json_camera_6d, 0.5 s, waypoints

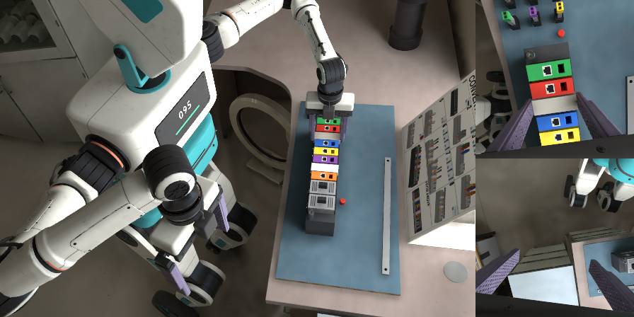R -63 177 798, 12 61 78, 48 -73 49, 128. L 272 -67 1331, 12 61 78, 97 8 -21, 76. Base. Camera 1138, -11 -61 -78
{"right": {"position": [-0.063, 0.177, 0.798], "rotation": [-0.870, -0.318, 0.377, 0.479, -0.725, 0.495], "gripper": 0.128}, "left": {"position": [0.272, -0.067, 1.331], "rotation": [0.191, -0.787, 0.587, 0.974, 0.080, -0.210], "gripper": 0.076}, "base": [0.000, 0.000, 0.000]}

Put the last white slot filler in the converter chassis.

{"right": {"position": [-0.062, 0.177, 0.798], "rotation": [-0.870, -0.318, 0.376, 0.479, -0.725, 0.495], "gripper": 0.128}, "left": {"position": [0.272, -0.066, 1.331], "rotation": [0.183, -0.788, 0.588, 0.976, 0.073, -0.206], "gripper": 0.088}, "base": [0.000, 0.000, 0.000]}
